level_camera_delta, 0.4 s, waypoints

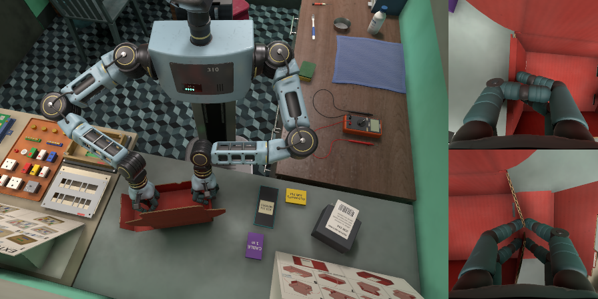R -306 995 302, 3 95 -31, -100 0 -10, 0, tips 18 -6 131, 19 8 131, -19 6 129, -19 -8 129. L -99 984 322, -2 92 -40, -98 -11 -18, 0, tips 19 -4 120, 19 20 84, -19 -30 134, -19 0 122. Base. Camera 1834, -3 88 47, 100 3 0

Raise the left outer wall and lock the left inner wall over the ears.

R514503502500500500500t500508497i500489495m500486493r500516492 L501503499500498502500t500486490i500501500m500530491r500493495
